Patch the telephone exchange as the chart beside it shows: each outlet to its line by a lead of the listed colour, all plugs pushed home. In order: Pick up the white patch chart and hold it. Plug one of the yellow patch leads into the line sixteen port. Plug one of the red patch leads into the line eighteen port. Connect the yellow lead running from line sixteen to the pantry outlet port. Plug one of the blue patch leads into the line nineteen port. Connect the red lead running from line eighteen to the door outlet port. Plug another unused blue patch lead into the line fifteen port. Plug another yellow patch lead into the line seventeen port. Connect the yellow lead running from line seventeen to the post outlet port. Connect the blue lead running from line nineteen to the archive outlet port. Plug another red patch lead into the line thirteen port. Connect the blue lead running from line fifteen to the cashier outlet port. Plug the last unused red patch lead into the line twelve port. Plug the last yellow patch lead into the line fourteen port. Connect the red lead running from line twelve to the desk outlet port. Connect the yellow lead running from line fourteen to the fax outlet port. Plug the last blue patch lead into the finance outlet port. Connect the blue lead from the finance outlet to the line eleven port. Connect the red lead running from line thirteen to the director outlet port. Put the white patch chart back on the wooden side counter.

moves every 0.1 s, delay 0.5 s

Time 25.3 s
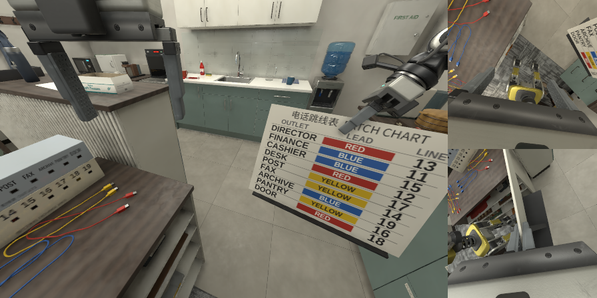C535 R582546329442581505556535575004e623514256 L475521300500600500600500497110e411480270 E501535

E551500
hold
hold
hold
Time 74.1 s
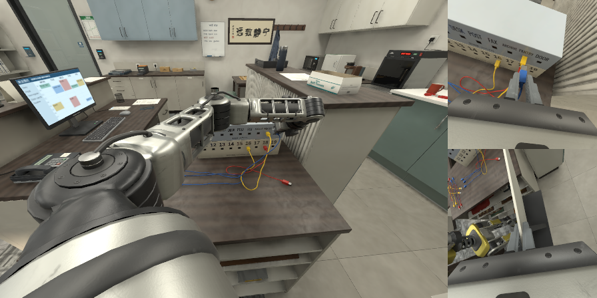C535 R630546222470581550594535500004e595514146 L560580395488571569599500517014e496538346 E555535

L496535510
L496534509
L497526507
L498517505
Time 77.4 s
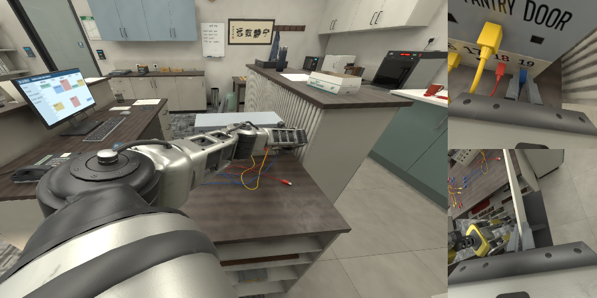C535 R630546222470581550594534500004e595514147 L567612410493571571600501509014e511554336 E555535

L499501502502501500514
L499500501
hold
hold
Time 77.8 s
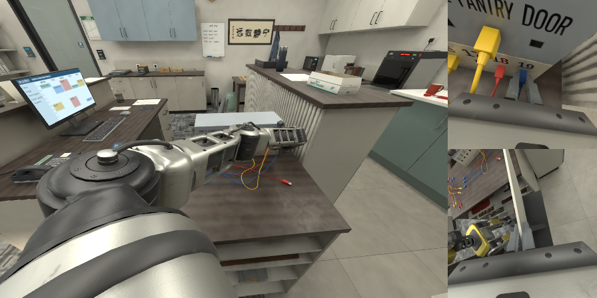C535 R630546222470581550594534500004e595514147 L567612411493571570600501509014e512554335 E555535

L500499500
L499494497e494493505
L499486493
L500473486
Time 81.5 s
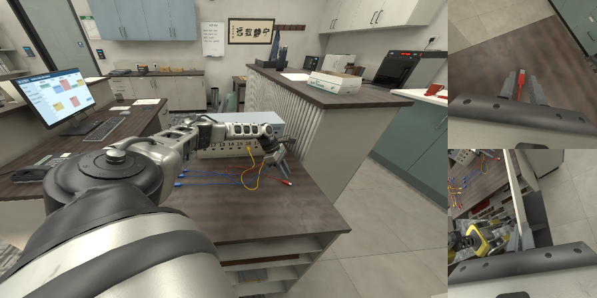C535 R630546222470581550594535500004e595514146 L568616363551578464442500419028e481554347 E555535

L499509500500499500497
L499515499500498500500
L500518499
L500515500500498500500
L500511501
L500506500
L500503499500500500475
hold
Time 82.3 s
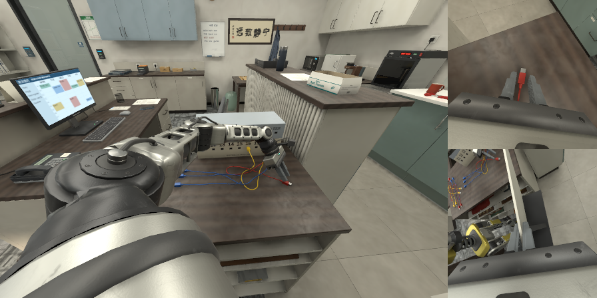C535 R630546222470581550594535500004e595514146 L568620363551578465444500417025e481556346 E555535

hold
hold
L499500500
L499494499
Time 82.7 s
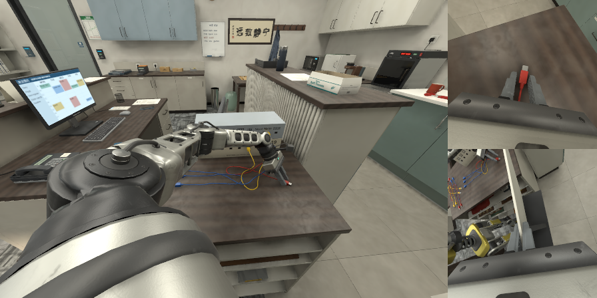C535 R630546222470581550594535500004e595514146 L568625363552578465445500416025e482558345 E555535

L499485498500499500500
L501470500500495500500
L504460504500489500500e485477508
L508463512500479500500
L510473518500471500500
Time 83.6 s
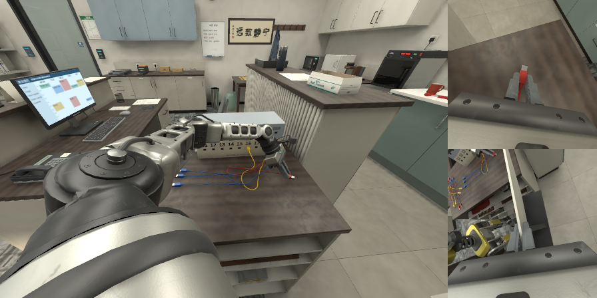C535 R630546222470581550594535500004e595514146 L569613363555578470453500412014e477552348 E555535

L500489521500466500500
L500487521499467500500
L498487522499466500500
L496486521500466500500
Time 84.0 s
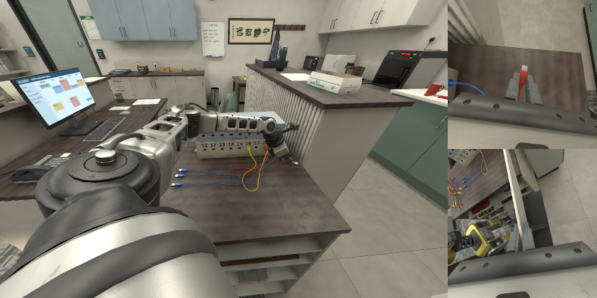C535 R630546222470581550594535500004e595514146 L573604372561579498497500400014e473545349 E555535

L494486519500466500500
L493486517500466500500
L491488514499467500500e525493497
L489490512499467500500
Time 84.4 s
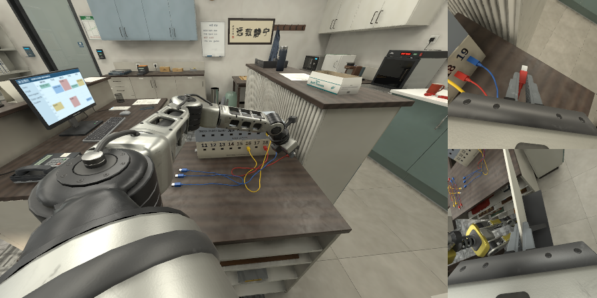C535 R630546222470581550594535500004e595514146 L573599381554579528546500411014e475540350 E555535

L488492509500467500500
L489494509500468500500
L494496517500475500500
L500499525500483500500
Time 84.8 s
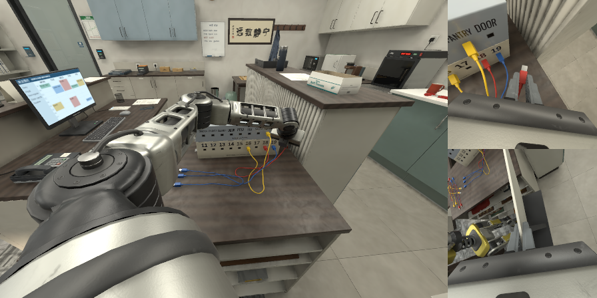C535 R630546222470581550594535500004e595514146 L571593390533579551584500446014e483538349 E555535

L502504522500492500500
L502507514
L501506508
L500503504
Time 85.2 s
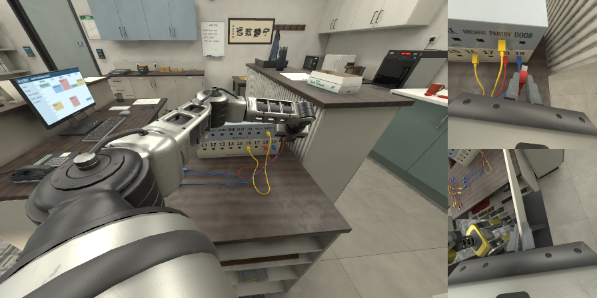C535 R630545222470581550594535500004e595514146 L566589394505580560600500493014e494536346 E555535

L500501501500500500500
hold
hold
hold
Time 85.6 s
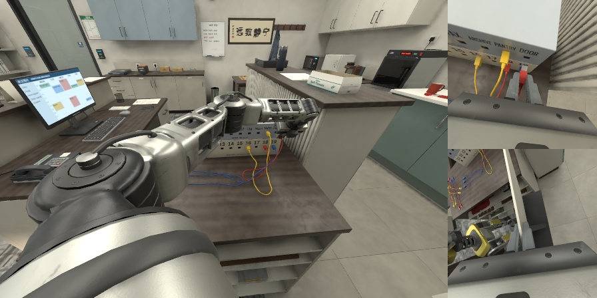C535 R630545222470581550594535500004e595514146 L567590403495580560600500509014e503538342 E555535

hold
hold
hold
L500499502
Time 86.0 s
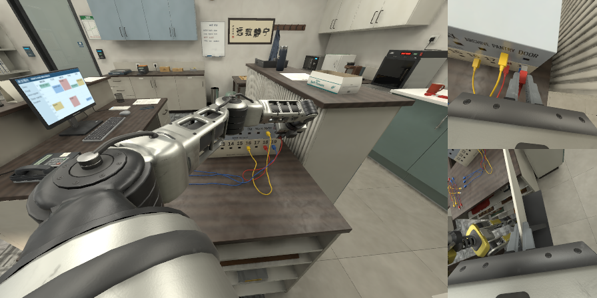C535 R630545222470581550594535500004e595514146 L567591404495580560600500508014e504538342 E555535

L500499504
L500499505499500499500
L499499505
L499500506
L499500506
L499500505
L499500505
L499500505
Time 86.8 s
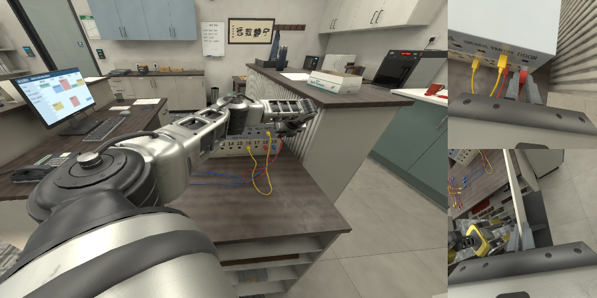C535 R630545222470581550594535500004e595514146 L567591406495580559600500508014e505538341 E555535

L499500507
L499500508
L499501508501500500500
L499501509
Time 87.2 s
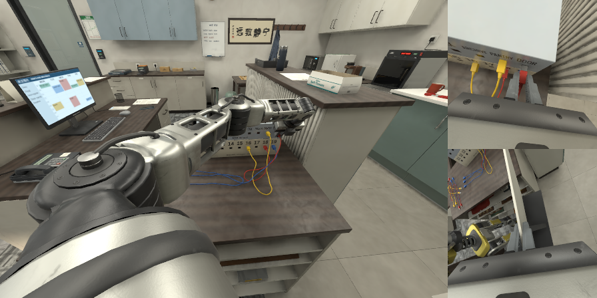C535 R630545222470581550594535500004e595514146 L567591408495580559600499508014e506539341 E555535

L499501511
L498501513
hold
hold
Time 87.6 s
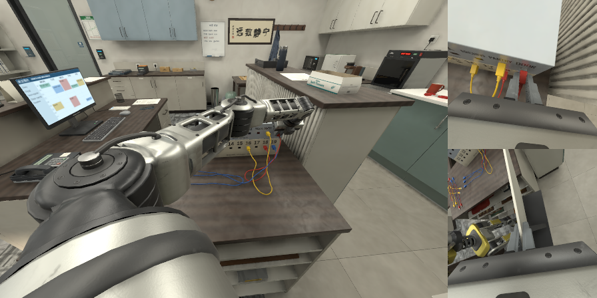C535 R630545222470581550594535500004e595514146 L567590410495581559600500509014e508539340 E555535

hold
L499501505
L499501502502500500514
hold
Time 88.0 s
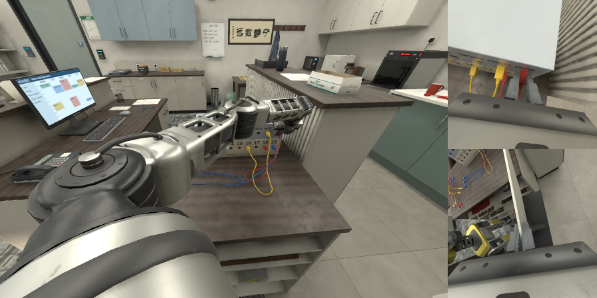C535 R630545222470581550594534500004e595514147 L567591412495581558600500509014e510540339 E555535

L500501500
hold
L500499499
L500496497
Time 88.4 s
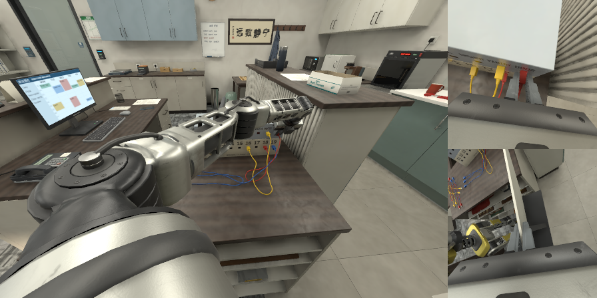C535 R630545222470581550594535500004e595514147 L567591411495581559600500509014e510540339 E555535

L500490492
L499483483e484486509
L498479475
L494481467
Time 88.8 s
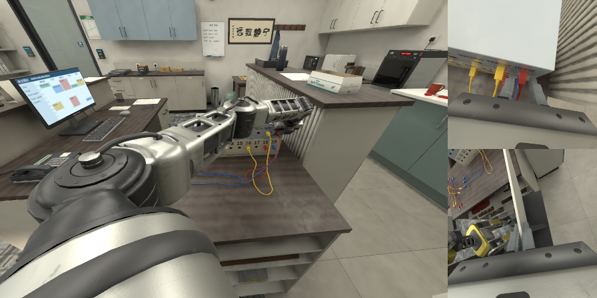C535 R630545222470581550594535500004e595514146 L566591411495580560600500509028e509540339 E555535

L490486462
L487492462
L486497466
L489500475
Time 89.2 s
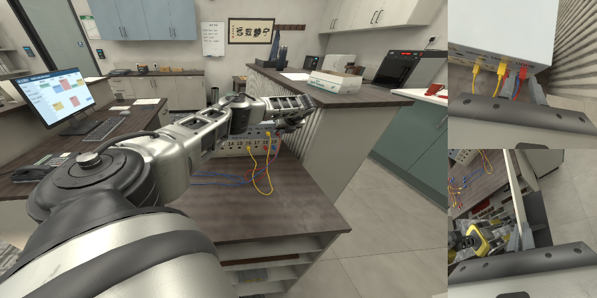C535 R630546222470581550594535500004e595514146 L566587407495580560600500508028e505537341 E555535

L494501485e492498502
L497501493e497495500
Le499499500
hold
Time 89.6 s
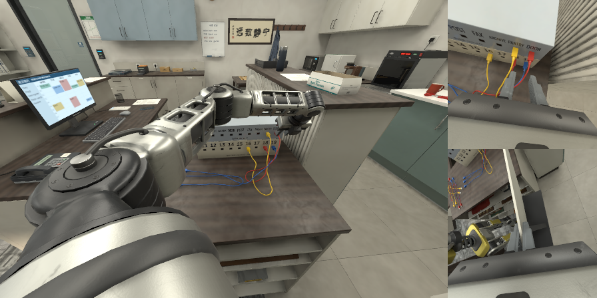C535 R630546222470581550594535500004e595514146 L563581392495580560600500508028e494533346 E555535

L500499500
B500500501
B500500510
B500500527
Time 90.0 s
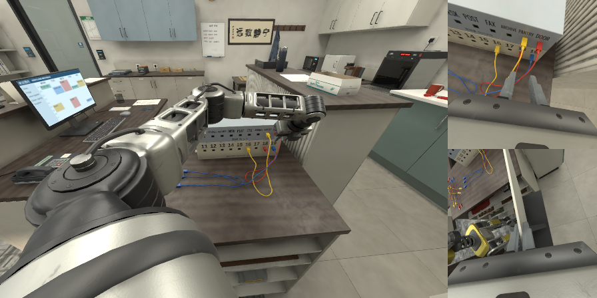C535 R630546222470582550594534500004e595514146 L559581384495580560600500508028e490532347 E555535

R499498501 L498500501 B500500544
R499498502 B500500555
R499498502 L498500501500500499500 B500500559
B500500555
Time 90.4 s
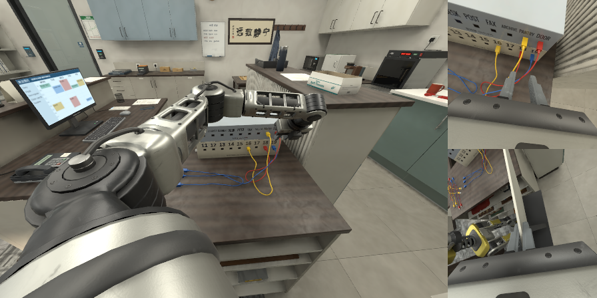C535 R630546222470581550594534500004e595514146 L559581384495580560600500509028e490532347 E555535

B500500545
B500500529
R500499498 L501500499 B500500511
R500499497 L502500498
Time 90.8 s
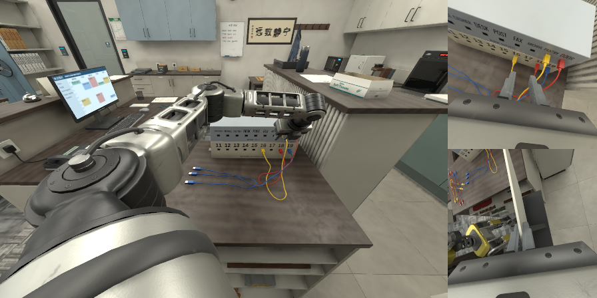C535 R630546222470582550594535500004e595514146 L559581384495580560600500509028e490532347 E555535

hold
hold
L499500501
hold
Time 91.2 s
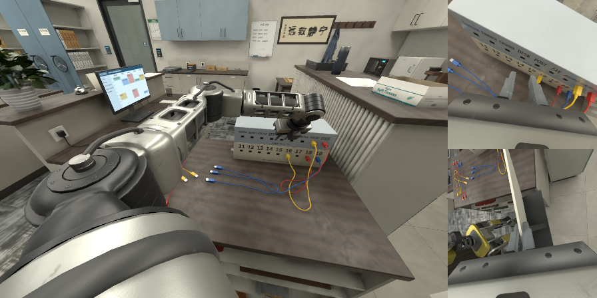C535 R630546223470581550594534500004e595514146 L559581384495580560600499509028e489532347 E555535

hold
L493503500500498500500
L484507501501495500500
L472512502501490500500
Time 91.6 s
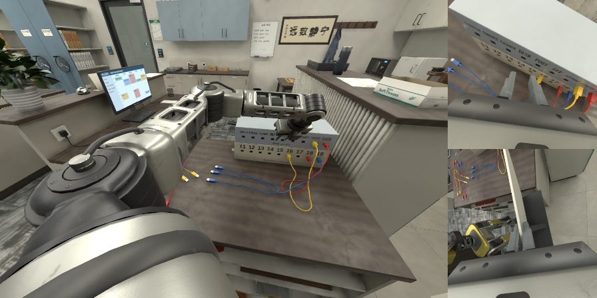C535 R630546222470582550594535500004e595514146 L559581384495580560600499509028e490532347 E555535

L464515502502486500500
L461516501502483501500
L462515500502482501500
L464513499502481501500
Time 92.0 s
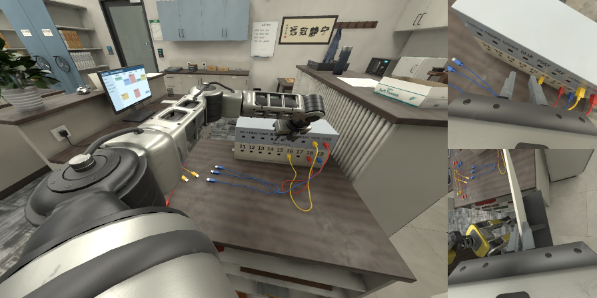C535 R630546222470581550594535500004e595514146 L557582384494580560599499511028e489533348 E555535

L465512499502481501500e490504501
L467512498502482502500e493502501
L467512497502482502500
L468512496502482502500
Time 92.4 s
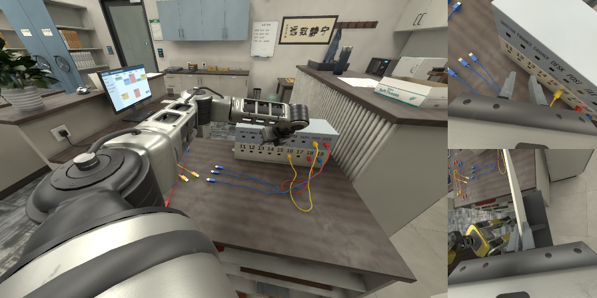C535 R630546222470581550594535500004e595514146 L542588385480578559594499533028e482536349 E555535

L468512495501482502500
L468512495501481502500
L468512495502481502500
L468513494501482502500
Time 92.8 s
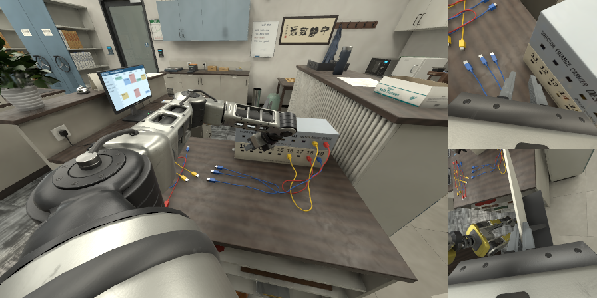C535 R630545222470582550594535500004e595513146 L527593384462576554582500558028e477537350 E555535

L469512493501482502500
L474510492501482502500
L479509492501483502500e497503499
L478517494500487501500e494503499
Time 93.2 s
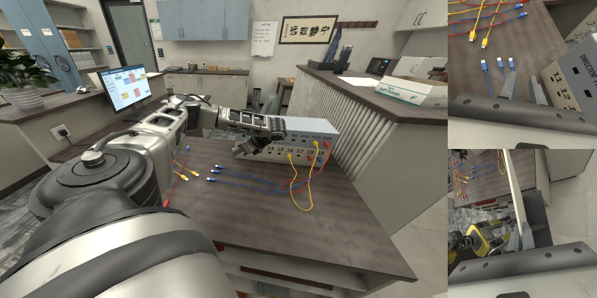C535 R630545222470581550594534500004e595514146 L512598382446573542562500579028e473540350 E555535

L475527498500492501500
L482525500
L494517501
L499509501
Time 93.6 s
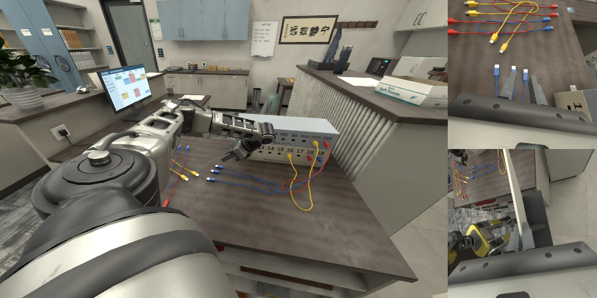C535 R630545222470581550594535500004e595514146 L500603379435571527538500592028e469543349 E555535

L500505500
hold
hold
hold
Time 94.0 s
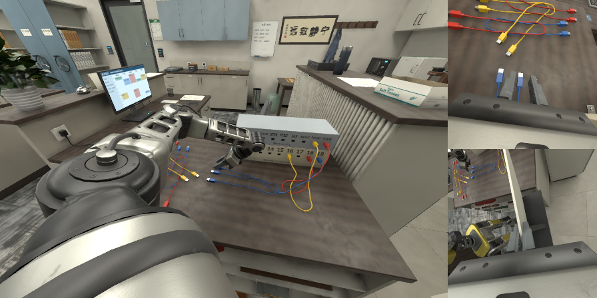C535 R630546222470582550594535500004e595514146 L492613378431570520528500596028e466546349 E555535

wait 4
L500504500500500500497
L500509500500500500497
L500514500500500499500
L500518500
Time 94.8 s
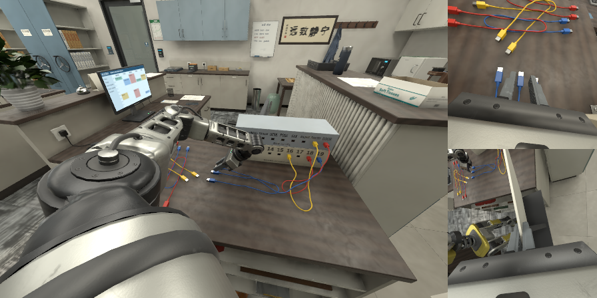C535 R630546222470581550594535500004e595514146 L492616378431570521529500596028e466547349 E555535

L500515500
L500511500500500499500
L500506500
L500503500500500500475
hold
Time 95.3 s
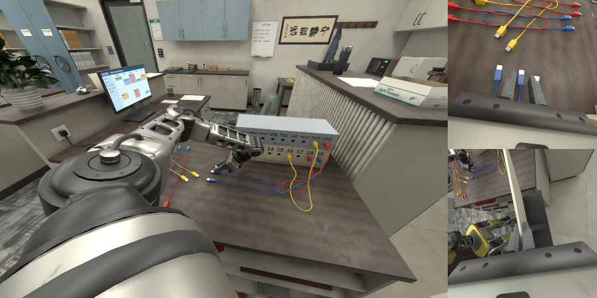C535 R630546222470581550594535500004e595514146 L492619378432570520529500596025e467549348 E555535

hold
hold
L500500500
L499494500
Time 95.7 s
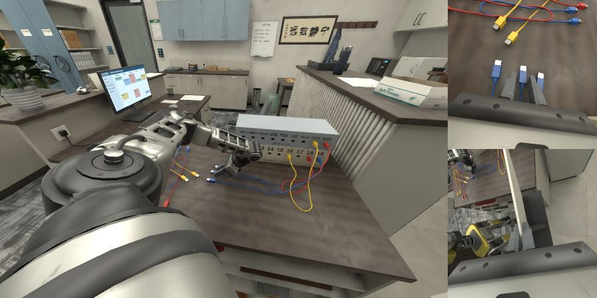C535 R630546222470581550594535500004e595514146 L492624378432571520528500596025e469551348 E555535

L501485499
L507472497500501499500
L515465497500505500500e502484503
L523471501500514501500e506488502
L531482505500522501500e510494501
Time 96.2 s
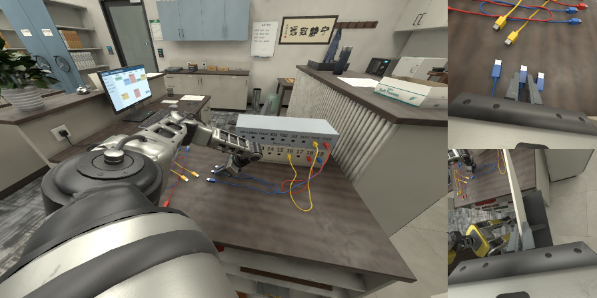C535 R630546222470581550594535500004e595514146 L492624378432570520528500596014e469551348 E555535

L539489507500527501500e517494501
L545492507500530500500e517496500
L549492506500531500500e518496500
L550493504500531500500
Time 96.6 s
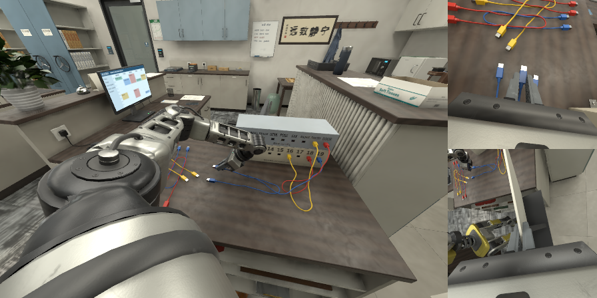C535 R630546222470581550594534500004e595514146 L495614377433571523532499595014e467546349 E555535

L551492502501530500500
L552492500501529500500
L552493498500528500500
L550493497500528500500e514494498
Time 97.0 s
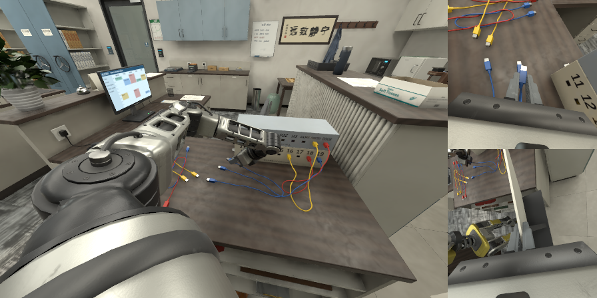C535 R630546222470581550594535500004e595514146 L512608380446570547566500575014e474544349 E555535

L546494497501528499500e508492499
L542496497501528499500
L538502499500522500500
L533507504500514500500
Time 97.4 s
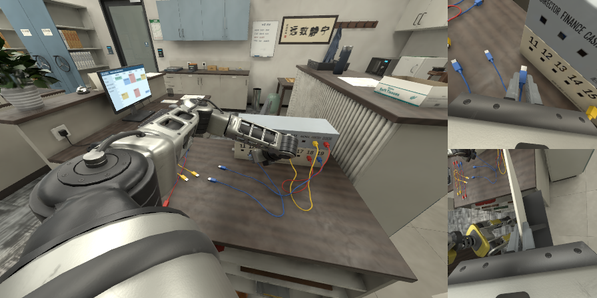C535 R630545222470581550594535500004e595514146 L535603381473570566593500538014e482542349 E555535

L523516512500507500500
L512521518
L504519517
L501513511
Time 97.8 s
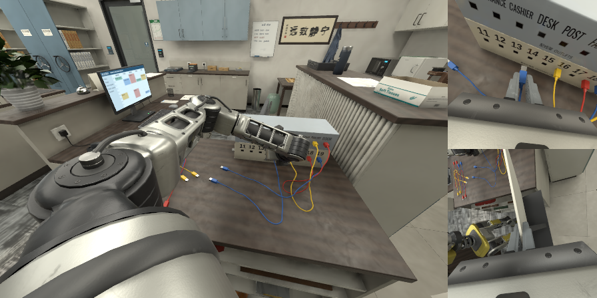C535 R630546222470581550594534500004e595514146 L556601379503569572600500496014e486540348 E555535

L500507506
L499504503
hold
hold
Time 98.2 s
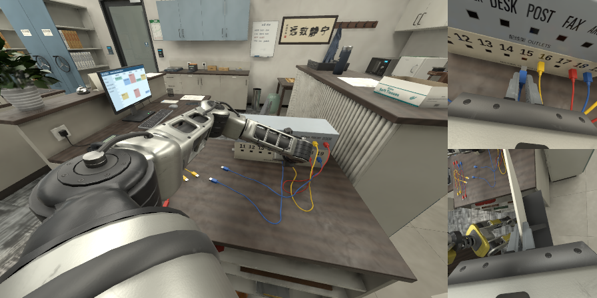C535 R630546222470581550594535500004e595514146 L567607384512569571598501482014e492543346 E555535

hold
hold
hold
hold
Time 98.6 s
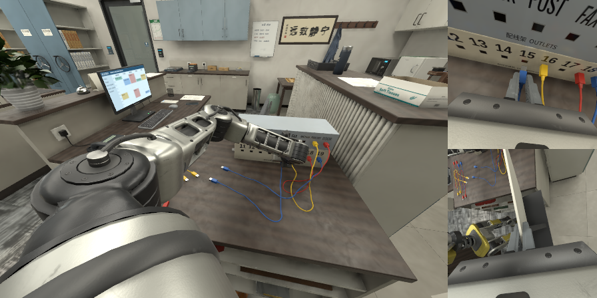C535 R630546222470581550594535500004e595514146 L567611387512569571598500482014e494546345 E555535

hold
L500500502499500500500
L500500504498500500500
L501500504497501500500
L501499505497501500500
L500499506
L500500506
L500501505
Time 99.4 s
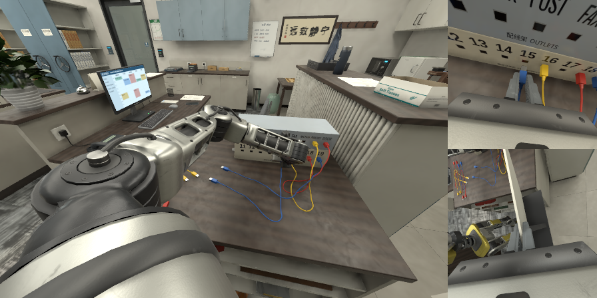C535 R630546222470581550594535500004e595514146 L567612387512570571598500483014e493546345 E555535

L501501505
L501501507
L500501507
L500501507e503497499
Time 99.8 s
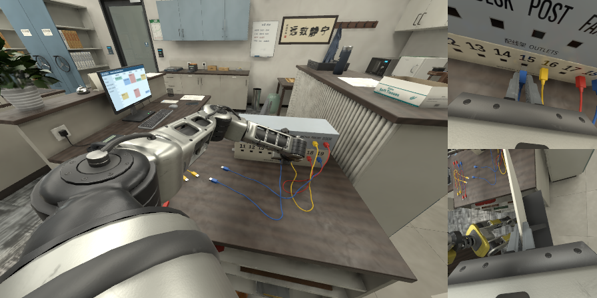C535 R630546222470581550594535500004e595514146 L567611390513572568598500482014e493545346 E555535

L501501509
L501501511
L501501512
L501501512
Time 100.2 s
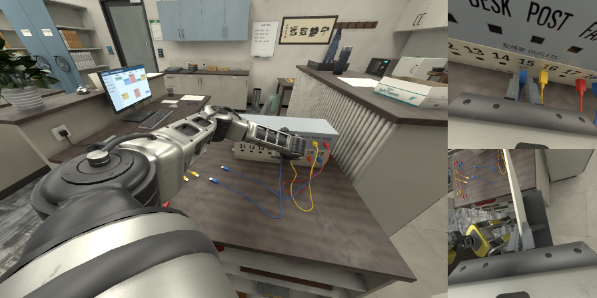C535 R630546222470581550594534500004e595514146 L568611392513572568598500482014e494546346 E555535

hold
hold
hold
L500501506
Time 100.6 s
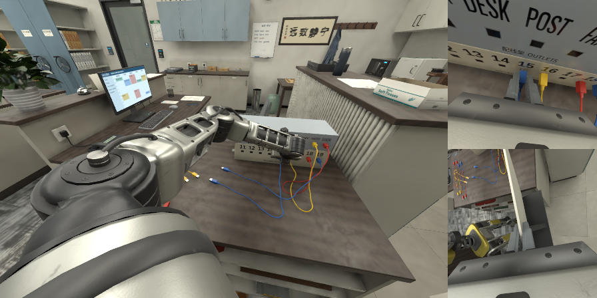C535 R630547222470581550594534500004e595514147 L568612393513573567598500482014e495546345 E555535

L499501502502500499514
hold
L500501500500500500500
hold
L500499498
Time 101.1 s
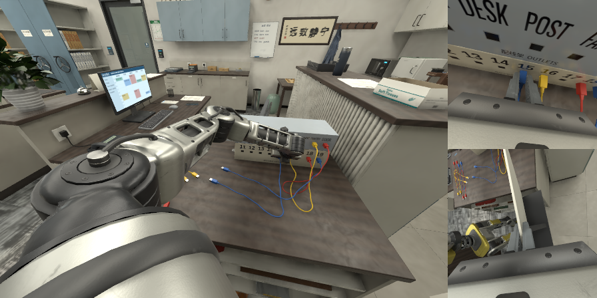C535 R630547223470581550594534500004e595514147 L569612394512573567598500482014e496546345 E555535

L499496496
L498491493
L497484485
L496477479
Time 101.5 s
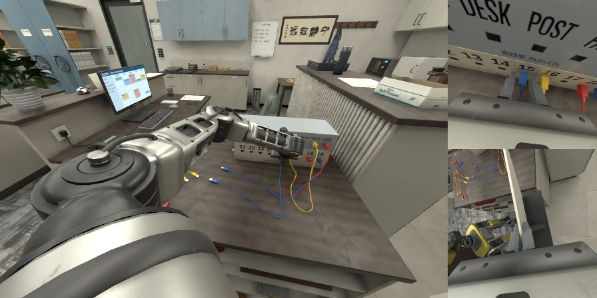C535 R630547222470582550594535500004e595514146 L568613394513572568598500482028e495546345 E555535

L495474477
L496475477
L497481483e496489502
L498489490e499491501
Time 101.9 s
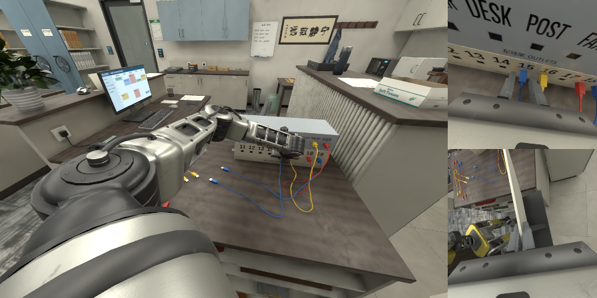C535 R630547222470582550594535500004e595514146 L568611392513572568598500482028e494545345 E555535

L498495496
hold
L500500500
hold
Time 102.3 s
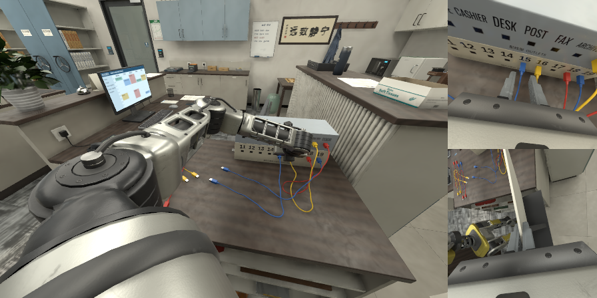C535 R630547222470581550594535500004e595514146 L566600382513572568598500482028e489540347 E555535

hold
hold
B500500504
B500500515
